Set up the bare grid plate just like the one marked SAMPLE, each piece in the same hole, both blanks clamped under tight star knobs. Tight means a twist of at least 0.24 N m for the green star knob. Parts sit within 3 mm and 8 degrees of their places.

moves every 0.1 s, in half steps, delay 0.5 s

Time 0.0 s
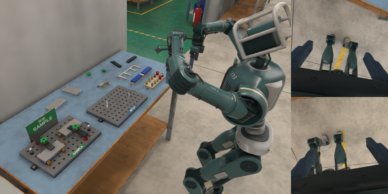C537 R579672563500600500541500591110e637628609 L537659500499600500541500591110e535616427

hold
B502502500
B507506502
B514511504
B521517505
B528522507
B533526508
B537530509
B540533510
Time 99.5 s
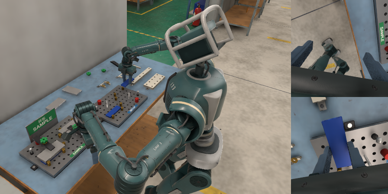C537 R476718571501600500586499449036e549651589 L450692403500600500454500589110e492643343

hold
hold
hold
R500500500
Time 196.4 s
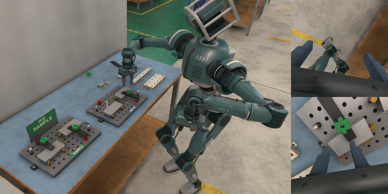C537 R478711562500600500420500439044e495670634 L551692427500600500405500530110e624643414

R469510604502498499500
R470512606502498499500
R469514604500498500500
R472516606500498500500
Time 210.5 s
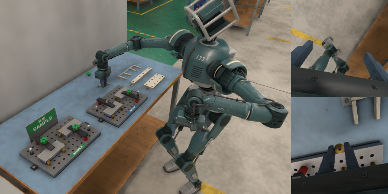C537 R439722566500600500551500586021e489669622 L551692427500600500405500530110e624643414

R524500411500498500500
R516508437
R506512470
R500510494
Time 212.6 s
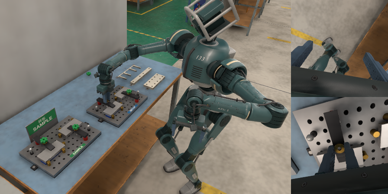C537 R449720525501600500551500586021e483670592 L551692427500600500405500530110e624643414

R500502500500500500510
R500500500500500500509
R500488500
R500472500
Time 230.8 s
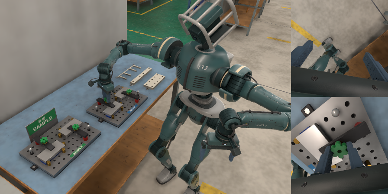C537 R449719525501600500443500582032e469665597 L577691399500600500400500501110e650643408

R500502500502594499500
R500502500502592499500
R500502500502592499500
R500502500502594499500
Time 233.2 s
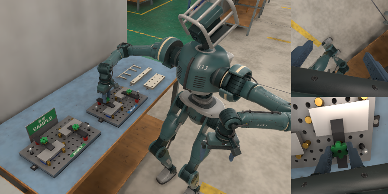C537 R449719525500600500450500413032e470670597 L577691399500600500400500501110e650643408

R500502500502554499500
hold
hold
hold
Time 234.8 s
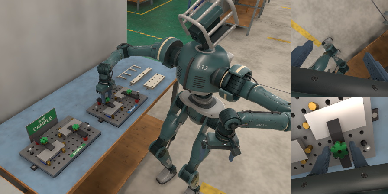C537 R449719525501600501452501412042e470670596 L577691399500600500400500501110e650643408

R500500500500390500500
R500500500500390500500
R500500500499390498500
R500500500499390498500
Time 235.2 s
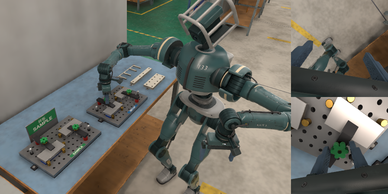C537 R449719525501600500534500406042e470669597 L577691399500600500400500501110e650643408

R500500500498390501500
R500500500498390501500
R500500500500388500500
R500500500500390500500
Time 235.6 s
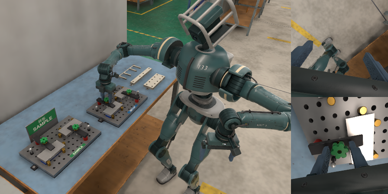C537 R449719525500600501593500462042e470669596 L577691399500600500400500501110e650643408

R500500500499390498500
R500500500499390498500
R500500500500390500500
R500500500500390500500
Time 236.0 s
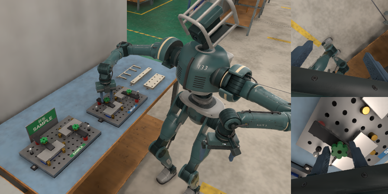C537 R449719525500600500590499543042e470668597 L577691399500600500400500501110e650643408

R500500500500388500500
R500500500500398500500
R500500500500436500500
R500500500500478500500
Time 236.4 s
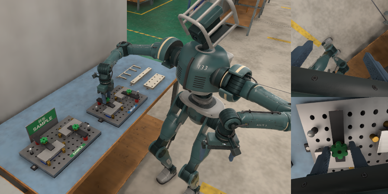C537 R449719525501600500528499596042e469667597 L577691399500600500400500501110e650643408

hold
hold
R500500500500522500460
R500500500500548500460
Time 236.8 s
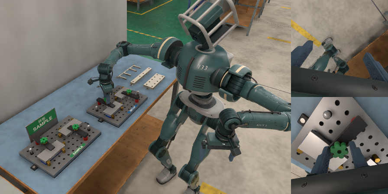C537 R449719525500600501453500588042e469667597 L577692399500600500400500501110e650643408

R500500500500576500460
R498500501500600500500
R498500501500608500500
R498500501500610500500
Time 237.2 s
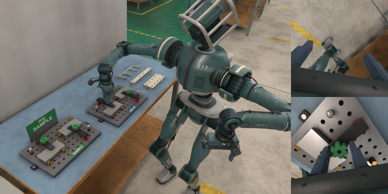C537 R449719525500600501451500587042e469667597 L577692399500600500400500501110e650643408

R498500501500612500500e500498500
R498500501503610501500
R498500501503610501500
R498500501500610500500
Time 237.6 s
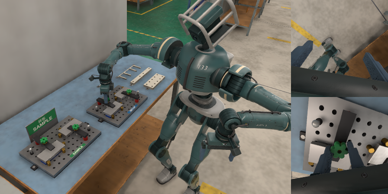C537 R449719525501600500511500599033e469667597 L577692399500600500400500501110e650643408

R498500501500610500500
R498500501500610500500
R498500501500610500500
R500500500502610499500
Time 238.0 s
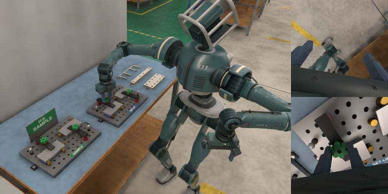C537 R449719525501600501581499558033e469668597 L577691399500600500400500501110e650643408

R500500500503610501500
R500500500501610502500
R500500500501612502500
R500500500502610499500e500500500
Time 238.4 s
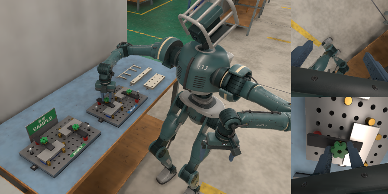C537 R449719525501600500598499479033e470669597 L577692399500600500400500501110e650643408

R500500500502610499500
R500500500502610499500
R500500500503610501500
R500500500503610501500
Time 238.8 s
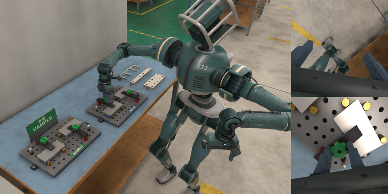C537 R449719525501600500550500413033e470670597 L577692399500600500400500501110e650643408

R500500500502610499500
R500500500502610499500
R500500500502610499500
R500500500500602500500
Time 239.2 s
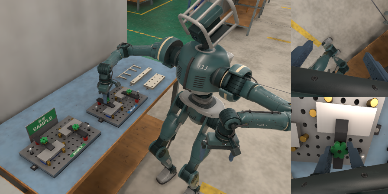C537 R449719525501600500469500405033e470670597 L577691399500600500400500501110e650642408

R500500500500564500500
hold
R500500500500504500500
hold
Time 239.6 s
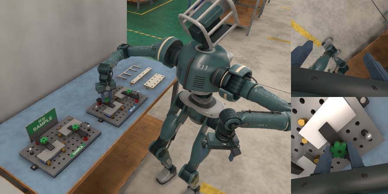C537 R449719525500600501409500459033e470671596 L577691399500600500400500501110e650642408

hold
R500500500499478498510
R500500500499452498509
R500500500500424500500
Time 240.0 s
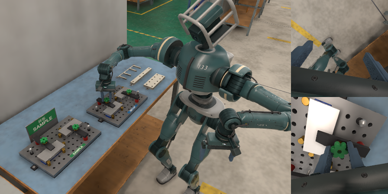C537 R449719525500600501400500497033e470672596 L577691399500600500400500501110e650642408

R500500500500402500500
R500500500500392500500
R500500500500388500500
R500500500497388499500
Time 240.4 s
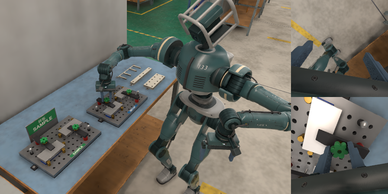C537 R449719525501600500401501486039e470672596 L577692399500600500400500501110e650642408

R500500500497390499500
R500500500500390500500
R500500500500390500500
R500500500500390500500
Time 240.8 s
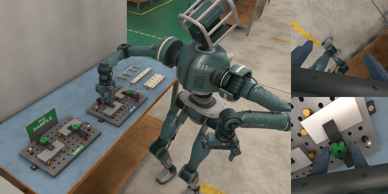C537 R449719525501600501437501423042e470671596 L577692399500600500400500501110e650642408

R500500500500390500500
R500500500497388499500
R500500500497390499500
R500500500500390500500
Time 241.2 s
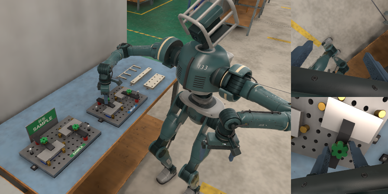C537 R449719525501600501515501401042e470670596 L577692399500600500400500501110e650642408

R500500500500390500500
R500500500500390500500
R498498501500390500500
R500500500499390498500
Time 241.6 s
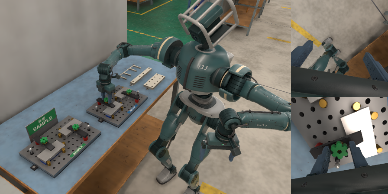C537 R449719525501600500584499446042e470669597 L577692399500600500400500501110e650642408

R500500500499390498500
R500500500498388501500
R500500500498390501500
R500500500500390500500
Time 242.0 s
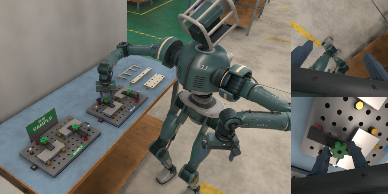C537 R449719525500600501597499526042e470668597 L577692399500600500400500501110e650642408

R500500500500390500500
R500500500499390498500
R500500500500396500500
R500500500500436500500
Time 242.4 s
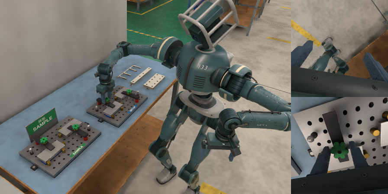C537 R449719525500600500545500589042e470668597 L577692399500600500400500501110e650642408

R500500500500478500500
hold
hold
R500500500500522500460
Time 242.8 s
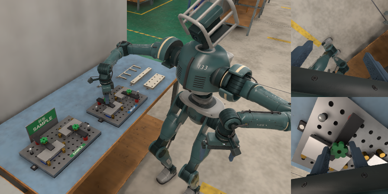C537 R449719525501600500465500594042e469667597 L577692399500600500400500501110e650642408

R500500500502548499460
R500500500502576499460
R498500501500598500500
R500500500501610502500
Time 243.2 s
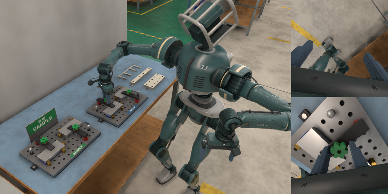C537 R449719525501600500448500585042e469667597 L577692399500600500400500501110e650642408

R500500500503610501500e498496501
R500500500500610500500
R500500500500610500500
R500500500502610499500
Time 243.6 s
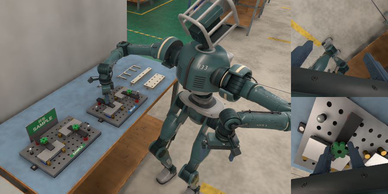C537 R449719525501600500489500599034e469667597 L577692399500600500400500501110e650642408

R500500500502610499500
R500500500502610499500
R500500500500610500500
R500500500500610500500
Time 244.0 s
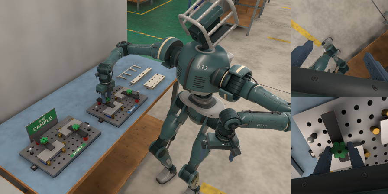C537 R449719525501600500566499575034e469667597 L577692399500600500400500501110e650643408

R500500500500610500500
R500500500502612499500
R500500500502612499500
R498500501501610502500
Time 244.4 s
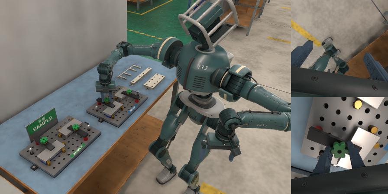C537 R449719525501600500600499501034e469668597 L577691399500600500400500501110e650643408

R498500501501610502500
R498500501503610501500
R500500500502610499500
R500500500502610499500
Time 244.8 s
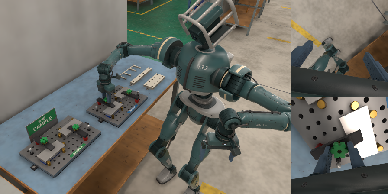C537 R449719525501600500568499427034e470669597 L577691399500600500400500501110e650643408

R500500500502610499500
R500500500502610499500
R500502500502610499500
R500500500502610499500
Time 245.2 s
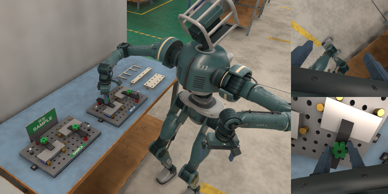C537 R449720525501600500491500400034e470670597 L577691399500600500400500501110e650643408

R500500500502604499500
R500500500502564499500
hold
R500500500500504500500
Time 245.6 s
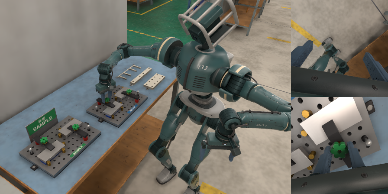C537 R449720525500600500420500440034e470671597 L577691399500600500400500501110e650643408

hold
hold
R500500500499478498510
R500500500499450498508
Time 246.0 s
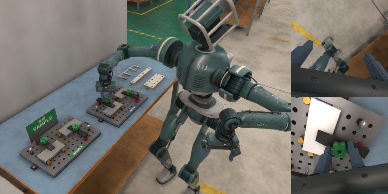C537 R449720525500600501400500495034e470672596 L577691399500600500400500501110e650643408

R498500501500422500500
R500500500500402500500
R500500500500392500500
R500500500500390500500
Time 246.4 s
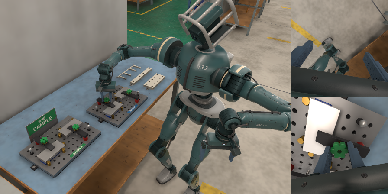C537 R449720525500600501400500493034e470672596 L577692399500600500400500501110e650643408

R500500500497390499500
R500500500497390499500
R500500500500388500500
R500500500500388500500
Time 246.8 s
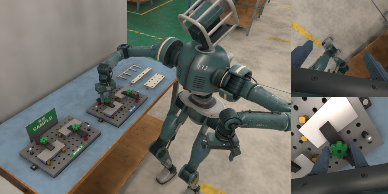C537 R449720525501600501423501436042e470672596 L577692399500600500400500501110e650643408

R500500500500390500500
R500500500498390501500
R500500500497390499500
R500500500500390500500
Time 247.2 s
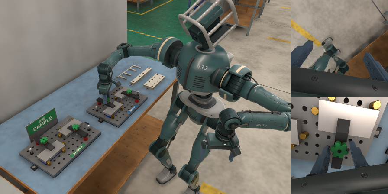C537 R449720525501600500496500400042e470670596 L577691399500600500400500501110e650643408

R500500500500390500500
R500500500500390500500
R500500500500390500500
R500500500499390498500
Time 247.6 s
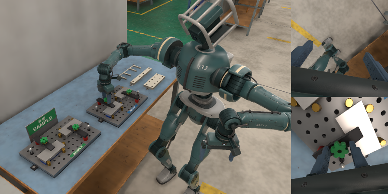C537 R449720525501600500572500431042e470670597 L577692399500600500400500501110e650643408

R500500500499390498500
R500500500500390500500
R500500500498388501500
R500500500499390498500
